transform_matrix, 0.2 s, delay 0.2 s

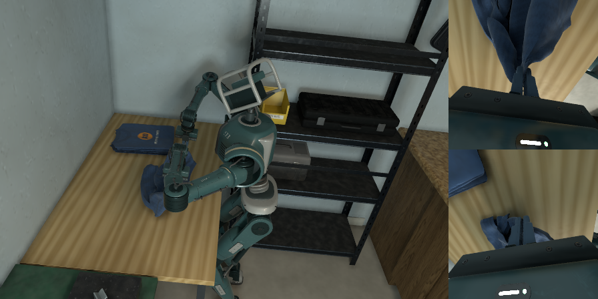R 331 -209 941, 9 -10 -99, -100 2 -9, 3. L 336 136 945, 11 0 -99, -99 0 -11, 4. Base. Camera 151 1404 2025, -2 -83 -55, -99 -4 9
right matrix: -0.025 -0.996 0.090 0.331 -0.995 0.016 -0.098 -0.209 0.096 -0.092 -0.991 0.941; gripper: 0.003
left matrix: -0.003 -0.994 0.106 0.336 -1.000 0.003 0.002 0.136 -0.002 -0.106 -0.994 0.945; gripper: 0.004
base: 0.000 0.000 0.000

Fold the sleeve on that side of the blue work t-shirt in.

right matrix: -0.034 -0.984 0.177 0.361 -0.994 0.014 -0.111 -0.194 0.106 -0.179 -0.978 1.001; gripper: 0.002
left matrix: -0.004 -0.980 0.200 0.366 -1.000 0.005 0.006 0.164 -0.007 -0.200 -0.980 1.004; gripper: 0.001
